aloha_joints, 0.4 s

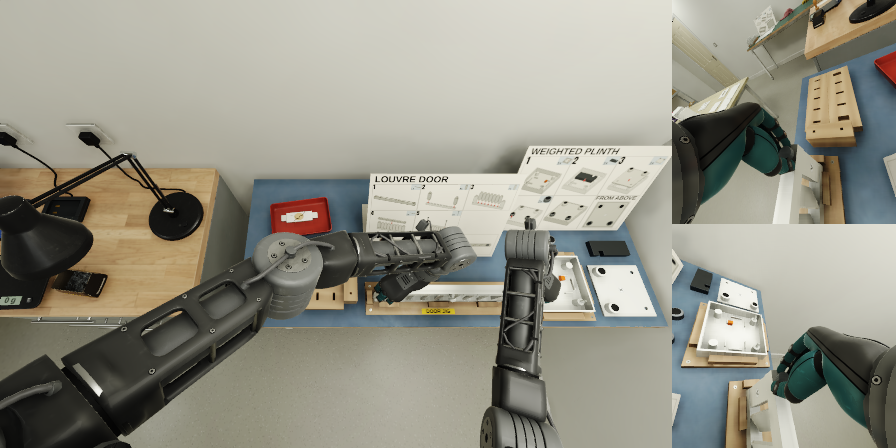R joints 15 10 -2 81 -26 -105 101, 486 -414 971, 0 0 -100, -30 -95 0, 14, tips 19 32 124, 21 61 125, 3 61 126, -10 40 66. L joints 58 -19 -99 39 81 -104 -161, 392 -79 971, 0 0 -100, 72 -70 0, 17, tips 14 -31 126, 21 -65 125, 3 -61 126, -10 -40 66. Torso joints 593. Base. Head 16 67. Camera 216 15 1733, 38 10 -92, 27 -96 0
[1.017, -0.326, -1.731, 0.679, 1.417, -1.807, -2.809, 0.18, 0.014, -0.031, 0.126, 0.021, -0.065, 0.125, 0.003, -0.061, 0.126, -0.010, -0.040, 0.066, 0.256, 0.176, -0.029, 1.405, -0.453, -1.827, 1.761, 0.15, 0.019, 0.032, 0.124, 0.021, 0.061, 0.125, 0.003, 0.061, 0.126, -0.010, 0.040, 0.066, 0.593, 0.000, 0.000, 0.000, 0.272, 1.170]

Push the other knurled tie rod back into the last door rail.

[0.983, -0.080, -1.504, 0.931, 1.590, -1.632, -2.088, 0.39, 0.015, -0.021, 0.125, 0.023, -0.074, 0.125, 0.005, -0.072, 0.125, -0.010, -0.040, 0.066, -0.001, 0.437, -0.114, 1.761, -0.170, -1.479, 1.234, 0.33, 0.016, 0.024, 0.125, 0.022, 0.070, 0.125, 0.003, 0.070, 0.125, -0.010, 0.040, 0.067, 0.593, 0.000, 0.000, 0.000, 0.272, 1.170]
